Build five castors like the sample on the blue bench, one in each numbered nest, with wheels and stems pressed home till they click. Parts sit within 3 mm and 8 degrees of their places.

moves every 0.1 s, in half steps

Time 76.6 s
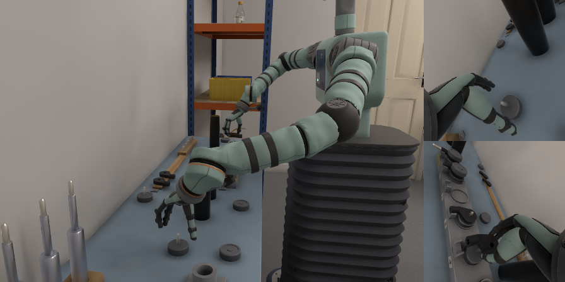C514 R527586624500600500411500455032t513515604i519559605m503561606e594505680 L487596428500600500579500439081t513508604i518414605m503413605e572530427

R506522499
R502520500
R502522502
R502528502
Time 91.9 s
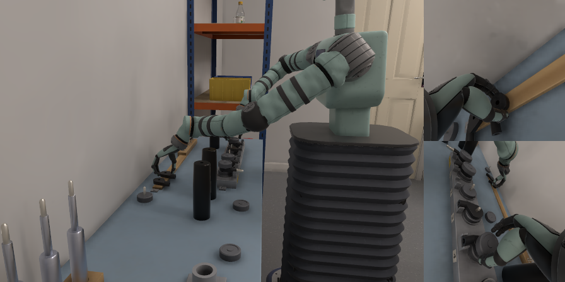C514 R528589626500600500415500448057t512505605i519574606m503575605e595508680 L461604547500600500600500508036t513486605i518437606m504437606e539542500

R455480523500532500500t500497500i499503500m500503500 Lt502472491i499519494m500511496
R430486530500550500500m500498500 L502492498t504462485i499525491m500514495
R407492529500564500500 L502484498
R399496514502570502500e434550465 L504468499t504463485i500526491m500516495
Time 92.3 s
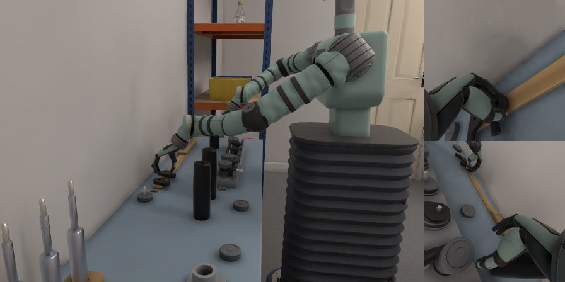C514 R513587632501600499402501481063t512501605i518577606m503577605e590513677 L461603547499600500600501508032t513484604i517439605m503438605e538542499

R399496502502570502500 L508456501t503466487i500524492m501515496e491494481
R407494513502570502500 L521446507t502470490i498521494m501513497
R416494536502572502500 L539440519t502476493i496516495m501509497
R425496567502574502500 L563436533t502483496i498512497m501507498
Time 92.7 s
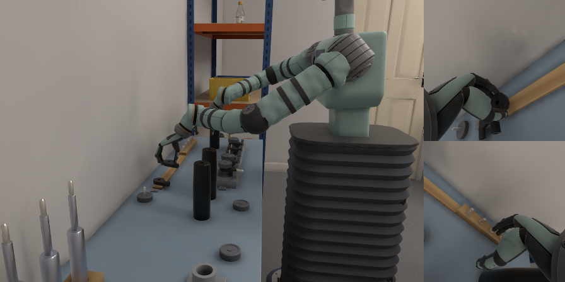C514 R491587636501600499406501535062t512502605i518577606m503577605e575521667 L465592549499600500600501508032t513484605i518439605m503439606e538543494

R430496589502576502500 L579434543t501487497i499509498m501506498
R441502585502570502500 L588448548t501490499i499507499m501505499
R453508569504560501500 L592464550500500498500m500504499
R472510544504544501500 L596480553t501484497i499509498m500506498e531528536
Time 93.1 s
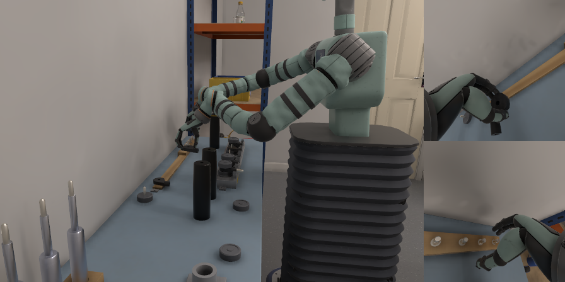C514 R478588654501600499436501577062t512502605i518577606m503576605e563525656 L484581560499600500600501508034t513486605i518439606m503439606e544549496

R487508522502526502500 L603490558t502479495i499512497m500507498e538530543
R497504508502512502500 L605494558m501507498e545532548
L601498554t502477494i499514496m501508497e547528550
L594498553e539518545
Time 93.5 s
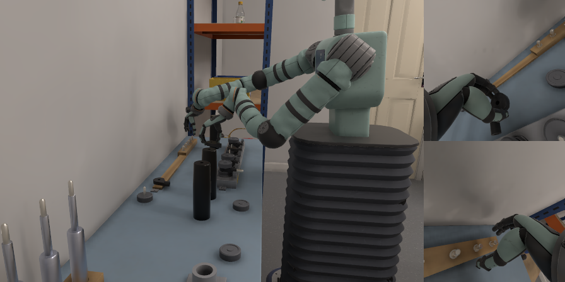C514 R476590657500600499446501584062t512502605i518577606m503576605e560526652 L505580572499600500600501508033t513485605i519440605m503439605e554557506

R502496498 L583498547e519502536
L561498532e501494522
L537496519e493490511
L517496508e495494507
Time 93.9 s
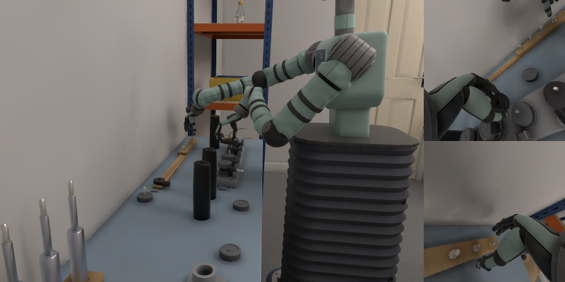C514 R476590657500600500446500584062t512502605i518577606m503576605e560526651 L519581580499600500600501508033t513485605i519440605m503439605e556557511

hold
hold
hold
hold
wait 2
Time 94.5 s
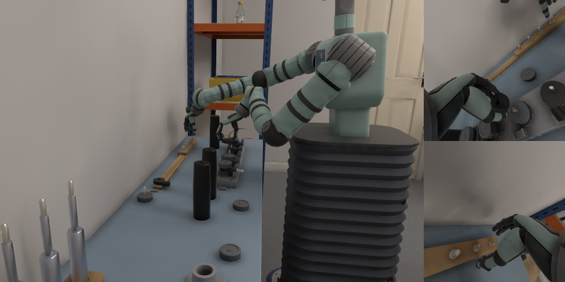C514 R476590657500600500446500584062t512502605i518577606m503576605e560526651 L520580581500600500600500508033t513485605i519440605m503439605e556556511

L510518503500494500500t501479495m501508498e496496503
L517536508500488500500e495492507
L513530506e490490503
L504520501e485490496
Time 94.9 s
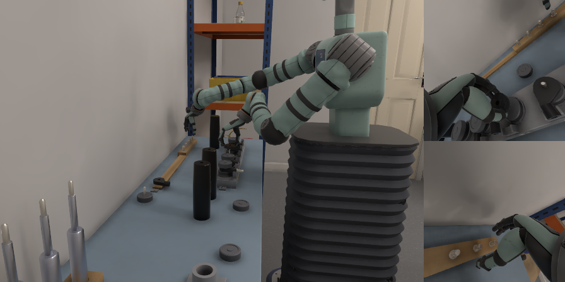C514 R476590657500600500446500584062t512502605i518577606m503576605e560526651 L522587582500600500599500513033t513485605i519440605m503439605e555555512

L502518498e483490494
L501520496e485490494
L502526498e489494495
L502532498t502480495i498513497e494496497
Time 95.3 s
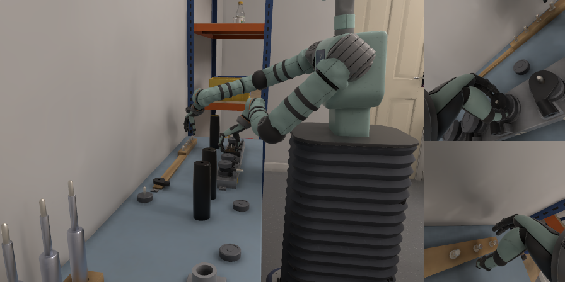C514 R476590657500600500446500584062t512502605i518577606m503576605e560526651 L522593582500600500599500513033t512485605i519440605m503439605e553554511

L502520498
hold
L502498498
Lt502478495i499514497
R502498498t501502500i500498500m500497500 L502498498500498500500t502483496i499511497m501506498
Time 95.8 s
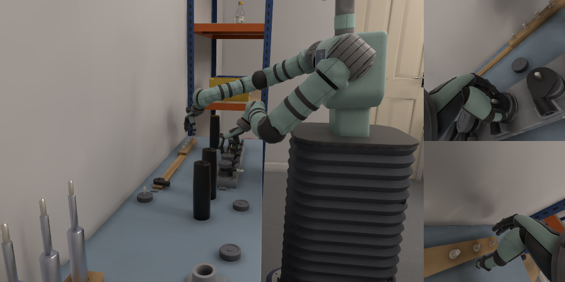C514 R476590657500600500446500584062t512502605i518577606m503576605e560526651 L522595582500600500599500513033t513485605i518440606m503439605e552554510

R500508498t501504500i500496500m500495500 Lt500494499i500504499m500502499
R499522496i500496500m500495500 L502500498t500501500i500499500m500499500
R499534496t500504500i500496500m500495500 Lt500501500i500499500m500499500
R499538496t500504500i500496500m500495500 L502496498t500502500i500498500m500498500
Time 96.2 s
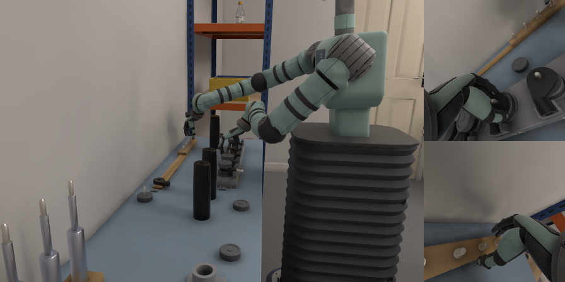C514 R475596657500600500446501584052t513506605i518572606m503570605e559528648 L522595582500600500599500514037t513487605i518438605m503438605e553554511

R501528496t500504500i500496500m500495500 L502488498t500502500i500498500m500498500
R504516497t500504500i500496500m500495500 L501478494502502500500t500505500i500494500m500494500
Rt500504500i500495500m500495500 L503466479500510500500t500509500i499489500m500489500
Rt500504500i500495500m500495500 L504456459500520500500t500513500i499485500m500485500
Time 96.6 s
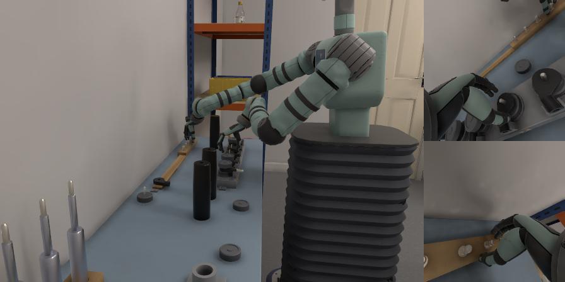C514 R475600657500600500446500584042t513511605i518566606m503564605e558530646 L522590579500600500600500508052t513494605i518429606m503429605e552554508

Rt500504500i500495500m500495500 L504452429500534500500t500515500i500484500m500484500e467494408
Rt500504500i500494500m500495500 L506452402500548500500t500512499i500489500m500487500e456478371
Rt500504500i500494500m500495500 L506456388500554500500i500493499e460460348
R502496498t500504500i500494500m500495500 L507462380498558500500e473440336
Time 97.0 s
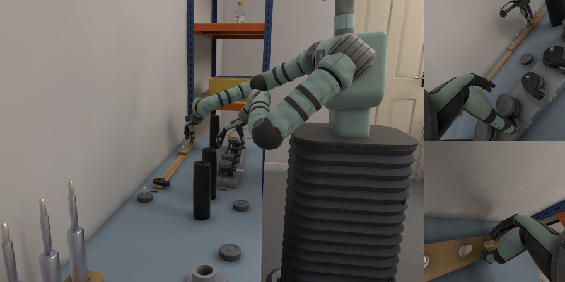C514 R475600657500600500446500584031t513515605i518559606m503558605e558530646 L523580558499600501596501472080t513507604i518415605m503414606e545550481

Rt500505500i500494500m500495500 L509474378498560498500
Rt500505500i500494500m500495500 L509486376500560498500
Rt500505500i500494500m500494500 L508492370500562498500
Rt500505500i500494500m500494500 L509498365500562498500
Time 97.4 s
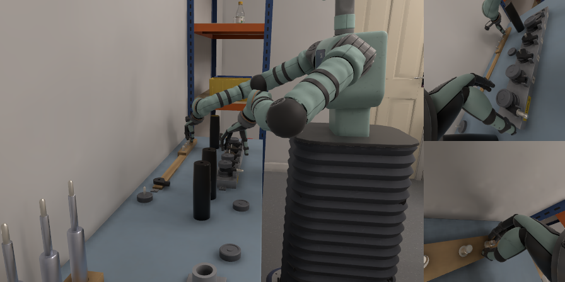C514 R475600657500600500446500584018t513521605i518552606m503551606e558530646 L525578530500600500573500432081t513508604i518414605m503414605e549532444

Rt500505500i500494500m500495500 L510508371500550498500
Rt500505500 L507520380500536500500
R502496500500502500500t500506500 L504538388500522500500
Rt500506500 L505552394500510498500
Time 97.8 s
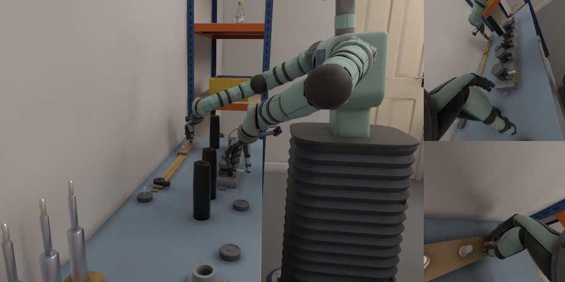C514 R475600657500600500447500585008t513527605i518547606m503548606e558530645 L527585504500600500554500416081t513508604i518414605m503413605e565512424

L506556400
Rt500504499i500496499m500498499 L506552412500500500500
Ri500500499m500499499 L505538437
Rt499504499 L505522461
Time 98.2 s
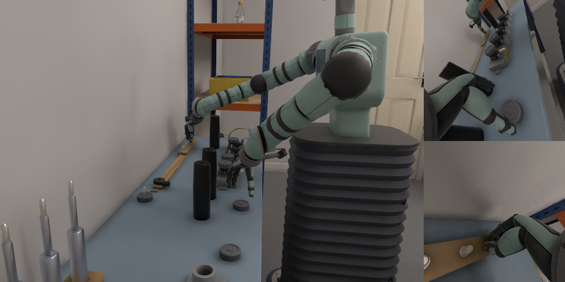C514 R475600657500600500447500585005t513529605i518547605m503547605e558530645 L528595487500600500554500416081t513508604i518414605m503413605e572506420

Ri500501500 L503508481
Rt500502500i500499500
Rt500505499i500496499m500497499 L502498502
Rt501506498i500495498
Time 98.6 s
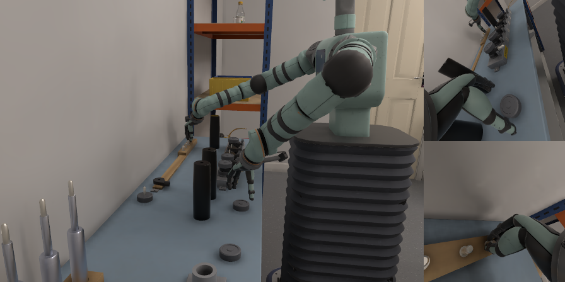C514 R475600657500600500447500585004t513531605i518547605m503548605e558530645 L528596486500600500554500416081t513508604i518414605m503413605e572506419

R502490502t501507498m500496499
R504480501t500505499
R504466499t500503499i499499500
R504454497500496500500e503478524
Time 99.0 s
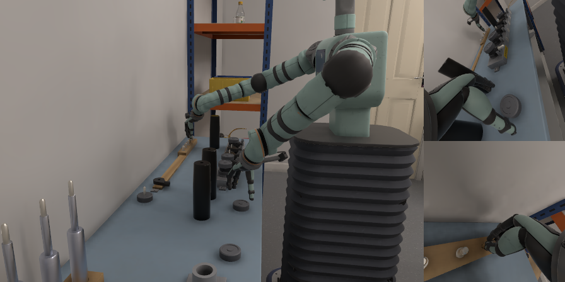C514 R475595657500600500446500584003t513531605i518546605m503547606e559529648 L528596486500600500554500416081t513508604i518414605m503413605e572506419

R510446488500486500500m501498499e513472537
R517442475500474500500
R527442460500456500500t500503499i500499500
R539444444500442500500
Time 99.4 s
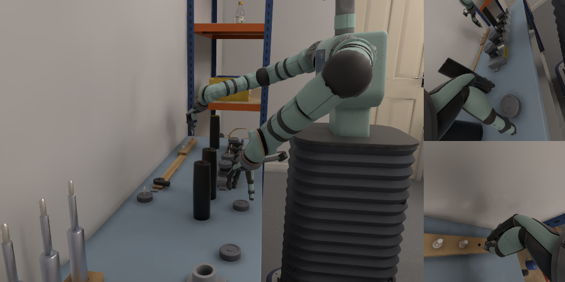C514 R479583649499600501426499568004t513531604i517546605m504548606e564523658 L528596486500600500554500416081t513508604i518414605m503413605e572506419

R545456433498434498500
R548470427498430498500
R551482420498428498500
R553492418498428498500
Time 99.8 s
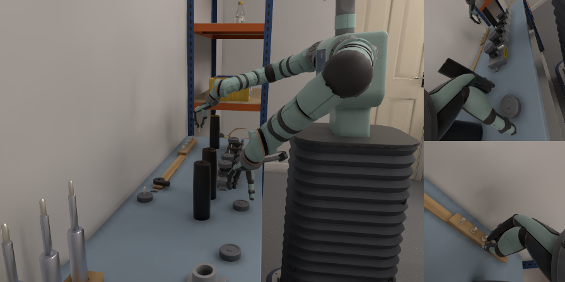C514 R490577633500600501402499521004t513531604i517546605m504548606e574519667 L528596486500600500554500416081t513508604i518414605m503413605e572506419

R553498416500430500500e519486518
R552498414505432503500t499502500
R554498414515438508500
R556500413526444514500
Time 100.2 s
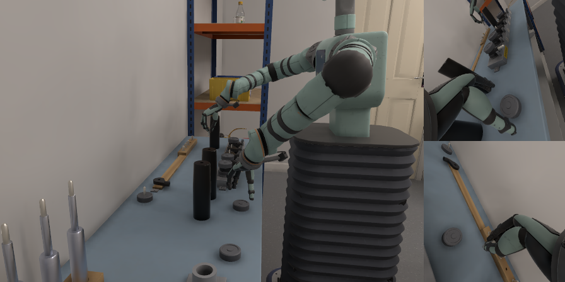C514 R501578614493599509404496472004t513530605i517546605m504548606e577517670 L528596486500600500554500416081t513508604i518414605m503413605e572506419

R555500416533452522500
R555500418538458527500i501500500
R557502417543460530500t500502499
R556500413545460532500m500498499
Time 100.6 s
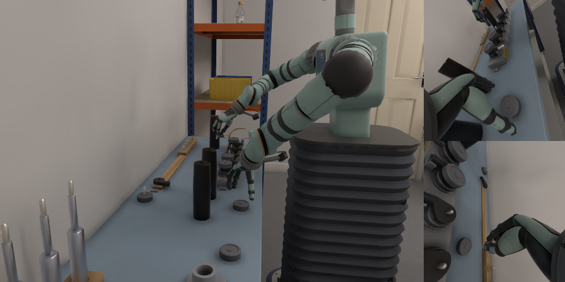C514 R513578597465588533420491440004t513530605i518546605m504548606e575526665 L528596486500600500554500416081t513508604i518414605m503413605e572506419

R558500413545458534500
R560502413545458534500i499500500e478552447
R561504415547458534500e475548439
R559504417547458534500e475544437
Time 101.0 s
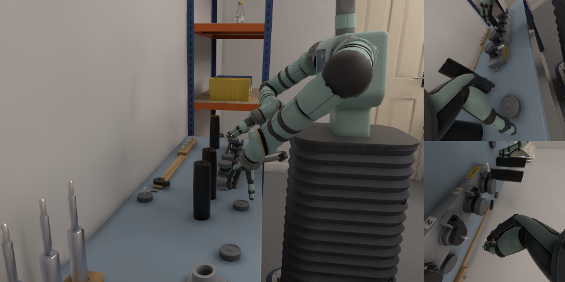C514 R525578577432560543446499416004t513530605i518546605m504547606e570538653 L528596486500600500554500416081t513508604i518414605m503413605e572506420

R558512421545458534500e475538437
R552524426545458534500
R546542437545458534500
R543558445545458532500t499503499
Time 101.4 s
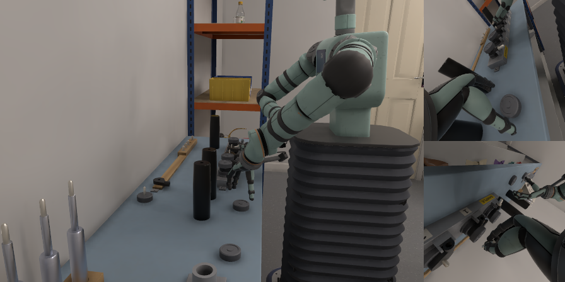C514 R535584561408524532473520406004t513530605i517546605m504547606e565546639 L528596486500600500554500416081t513508604i518414605m503413605e572506420

R536566455543460530500e477510441
R529564464538464527500i500499499e480506442
R521548475529474518500e488506457
R514530484518484510500t500504499i500498499m500497499e492504473
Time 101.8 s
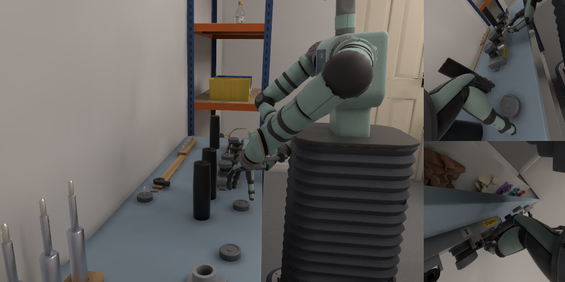C514 R540596553401500512489541409004t513530604i518546605m504548606e562548627 L528596486500600500554500416081t513508604i518414605m503413605e572506420

R507514495509492505500t500506498i500497499m500496498
Rt500507498
R502496502500500498500i500497499
Rt499504499i500498500m500497499
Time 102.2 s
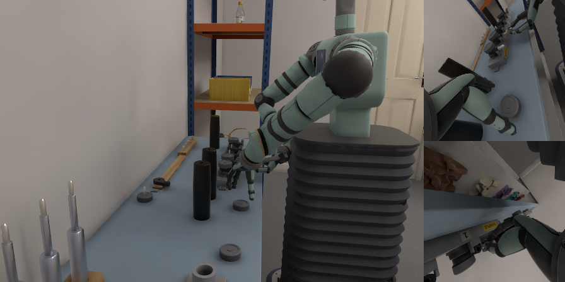C514 R541597552400499510491543410002t514531604i518546605m503547605e561548625 L528596486500600500554500416081t513508604i518414605m503413605e572506420

hold
hold
Ri500499499
hold
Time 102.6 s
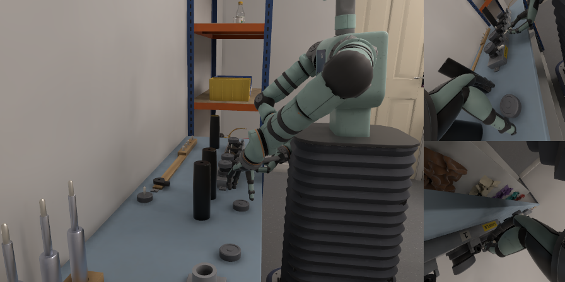C514 R541597552400499510491543410003t513531604i518546605m503547606e561548626 L528596486500600500554500416081t513508604i518414605m503413605e572506420

Rt499503499
Rm500498499
Rt499504499m501497498
hold
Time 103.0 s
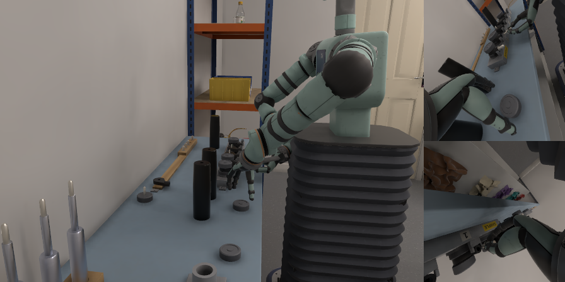C514 R541597552400499510491543410003t513531604i518546605m503547605e561548626 L528596486500600500554500416081t513508604i518414605m503413605e572506420

R502498502 L503496504
R501498504t500505499i499498500 L503496506
hold
R502498502t500505498
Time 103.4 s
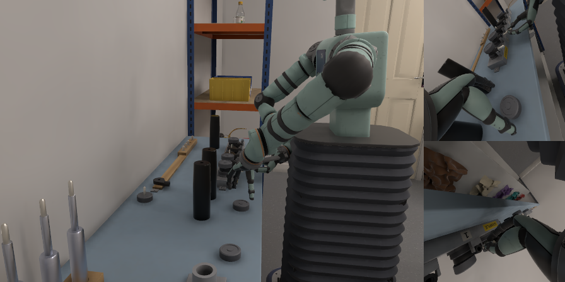C514 R540597553400499510491543410003t513531605i517546605m504547605e561548626 L528596486500600500554500416081t513508604i518414605m503413605e572506420

R502498502t499504499m500497499
hold
Rt499503499i500499499
Rt499502499i501500500m500498499
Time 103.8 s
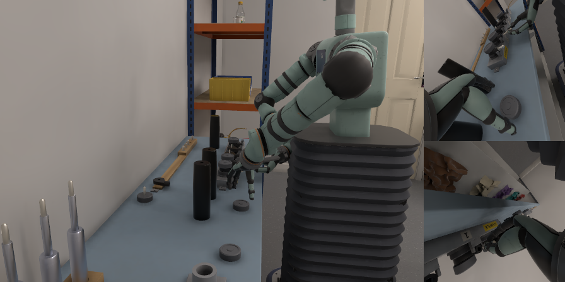C514 R541597553400499510491543410003t513530605i517546605m504547605e561548626 L528596486500600500554500416081t513508604i518414605m503413605e572506420

hold
hold
R497498505t500504499i499498499m500497499
R491498507
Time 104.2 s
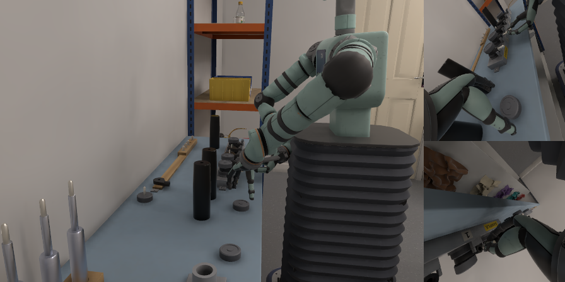C514 R540597553401499510491543410003t513530604i518546605m503547605e561548626 L528596486500600500554500416081t513508604i518414605m503413605e572506420

R491496505
R490496503t500504499
R488498504i500499500
R488498504
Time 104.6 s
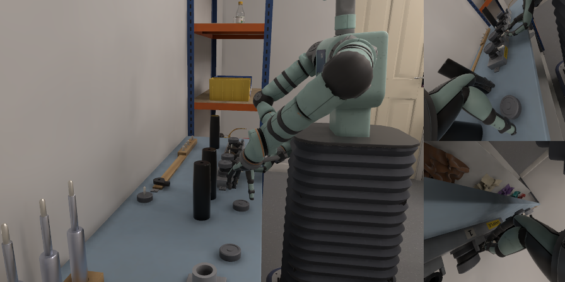C514 R537597554401499510491543410003t513531604i517546605m503547605e560547626 L528596486500600500554500416081t513508604i518414605m503413605e572506420

R484496502
R478496503
R486498502
Rt499503499
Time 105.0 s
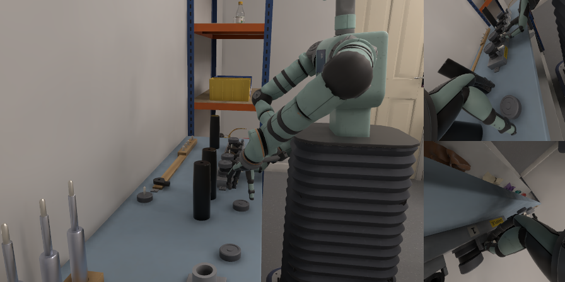C514 R533597554400499510491543410003t513531604i518546605m503547606e559545626 L528596486500600500554500416081t513508604i518414605m503413605e572506420

hold
R500496502i500499500
Rt499502500m500498499
hold
hold
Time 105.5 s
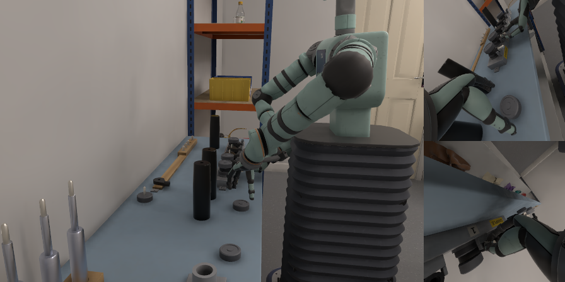C514 R533597554400499510491543410004t513530605i518546606m503547606e559545627 L528596486500600500554500416081t513508604i518414605m503413605e572506420

Ri500500499
Rt500501499m500499499
Rt500501500i500500501m500499500
Rt500499500i500500501m500501500
R502498502t500498500i500501500m500501500
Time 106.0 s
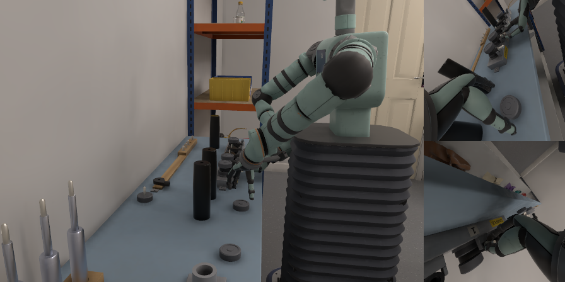C514 R533597554400499510491543410005t513530605i518547606m503548606e559545627 L528596486500600500554500416081t513508604i518414605m503413605e572506420

Rt500498500i500502499m500502500
Rt500497500i500503500m500503500
Rt500495500i500507500m500506500
Rt500493500i500508500m500507500
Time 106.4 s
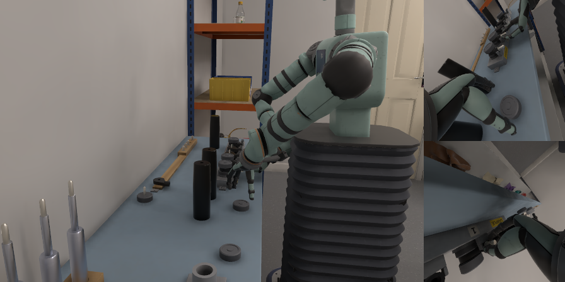C514 R533597554400499510491543410014t513525605i518552606m503553606e559545627 L528596486500600500554500416081t513508604i518414605m503413605e572506420

Rt500495500
hold
hold
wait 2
R510498501
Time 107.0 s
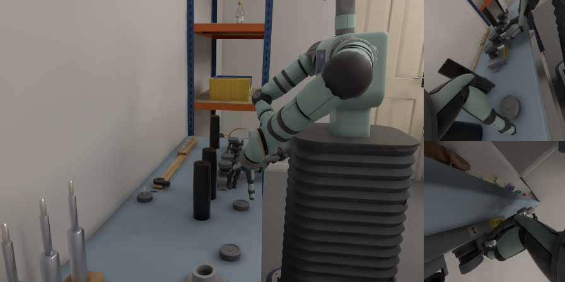C514 R533597554400499510491543410022t513522605i518556605m503557606e559545627 L528596486500600500554500416081t513508604i518414605m503413605e572506420

R518496499
R522492497e505506495
R522490495e503506494
R516494496e503506495
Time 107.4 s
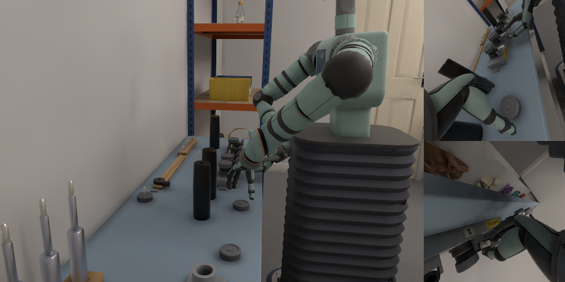C514 R537596553400499510491543410022t513522605i518556605m503557606e560546626 L528596486500600500554500416081t513508604i518414605m503413605e572506420

Re502502498 L502498502
hold
hold
Rt500505500i500497500m500496500
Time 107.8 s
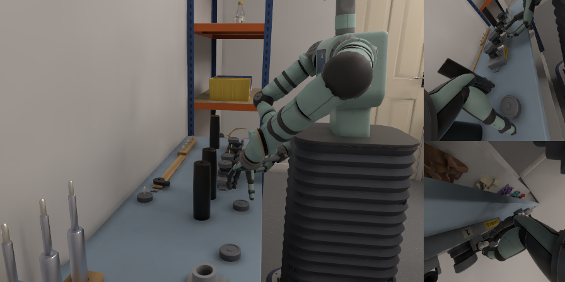C514 R538596553400499510491543410022t513522605i518556605m503557606e560547626 L528596486500600500554500416081t513508604i518414605m503413605e572506420

Rt500507500i500495500m500494500
Rt500507500i500494500m500494500
Rt500506500i500494500m500494500
Rt500506500i500494500m500494500
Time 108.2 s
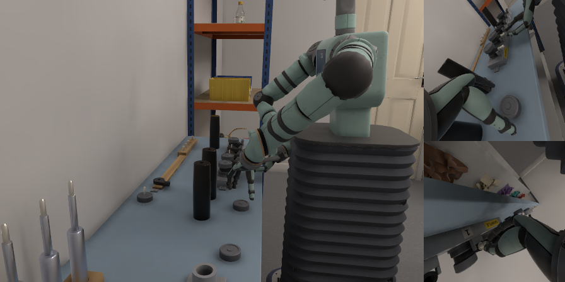C514 R538596553400499510491543410007t513530605i518550606m503549606e560547626 L528596486500600500554500416081t513508604i518414605m503413605e572506420

Rt500506500i500494500m500494500
Rt500506499i500494499m500494499
Rt500506498m501497499
R500498502t501517493i499489495m501494497
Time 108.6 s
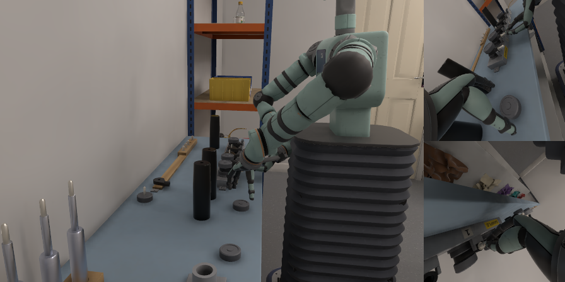C514 R538596553400499510491543410000t513536604i518544605m503543605e560547626 L528596486500600500554500416081t513508604i518414605m503413605e572506420

R492498503t503528485i498481491m501490495
R482498504t503521489i498485493m500493496
R482498504t502513494i499490495m500497498
R478498505t502507497i499493497m500499499
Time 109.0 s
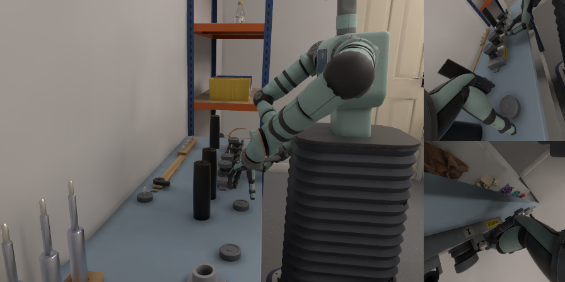C514 R537597553400499510491542410000t512539603i519543605m503541604e560546626 L529596486500600500554500416081t513508604i518414605m503413605e572506420

R485500506t502503499i498497498m500501500
R491498505t502503499i498496499
R505498505
R517496504
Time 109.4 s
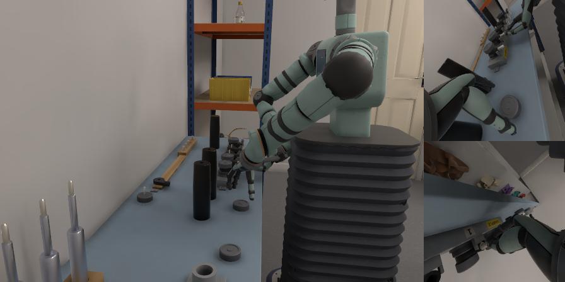C514 R537597554400499510491543410000t512538603i517544606m503543604e560546627 L528596486500600500554500416081t513508604i518414605m503413605e572506420

R517496504t502504499
Rt502506498i500494497m501498499
R504496501t502507497
Rt502508497i500493497m500498499
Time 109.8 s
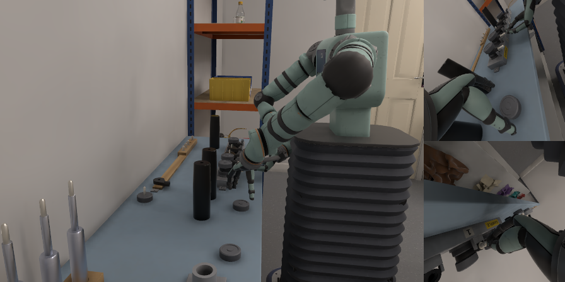C514 R539596554400499510491543410000t512538603i518544605m504542604e561547627 L528596486500600500554500416081t513508604i518414605m503413605e572506420

R502496500 L502500502t500495501i500504501m500502500
R508494499498502500500t501501499i499499499m500503500 L505510503t500489501i500510501m500508500
R514490500496504501500t501488501i500509500m500511501 L506520503t500486501i500513501m500511500
R518472501488512498500t501479501i500516500m500514501e515514504 L506532501t500489500i500510500m500511500
